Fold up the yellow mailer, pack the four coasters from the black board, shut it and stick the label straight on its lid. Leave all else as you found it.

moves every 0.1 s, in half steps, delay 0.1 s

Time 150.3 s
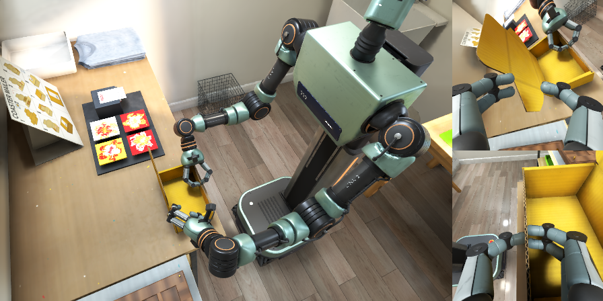C555 R492744381530561427407500462000t500491628i512506629m488506629e546707457 L480698335452547574583551522039t500528629i512473631m488473631e576690327

L482460482553472466500
L482462482553472466500
L480462481553472466500
L483466484547476469500
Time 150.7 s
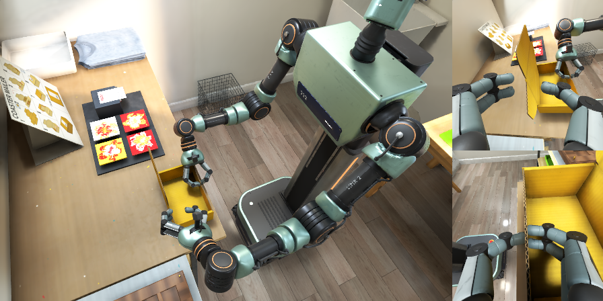C555 R492744381530561427407500462000t500491628i512506629m488506629e546707457 L476690331446531578584516552039t500528629i512473631m488473631e575687323

L489478491530484481500
hold
hold
L499500502500500500500
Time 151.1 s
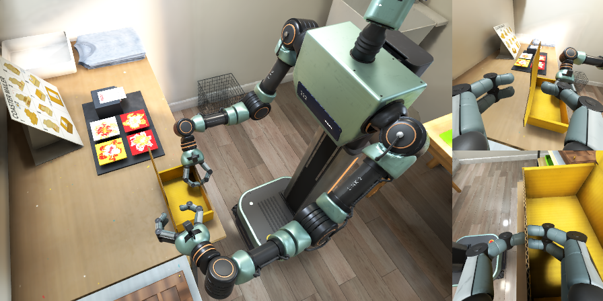C555 R492744381530561427407500462000t500491628i512506629m488506629e546707457 L475687329443526578581501559039t500528629i512473631m488473631e576687322

L498502507t500499500m500501500
L488508531499502502500t500497499i500502499m500502499
L476516555497502503500t500496501i500503500m500504500
L472518562497502503500t500498499i500502499m500502499
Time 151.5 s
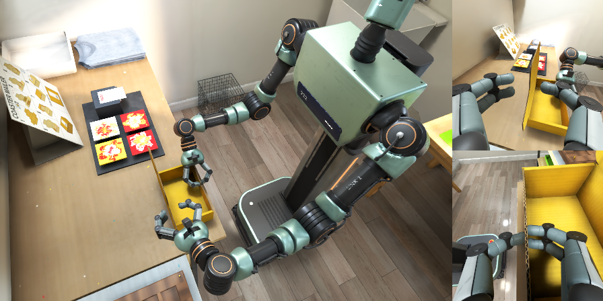C555 R492744381530561427407500462000t500491628i512506629m488506629e546707457 L472689337443526578581503558034t500525629i512475630m488475630e574688326

L475514555497502503500t500495498i500505498m500505498
L480510539t500497500i500504500m500504500
L483508528499500502500i500504501m500504501
L487506518t500498501i500503501m500503501
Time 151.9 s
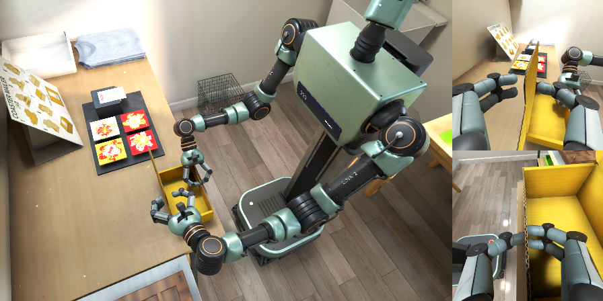C555 R492744381530561427407500462000t500491628i512506629m488506629e546707457 L468691344444526578582505557027t500522629i512478630m488479630e572689332

L489504518t500498501i500504501m500504501
L493502510t500497500i500505500m500504500
Lt500497500
L500500500t500501500i500501500m500501500
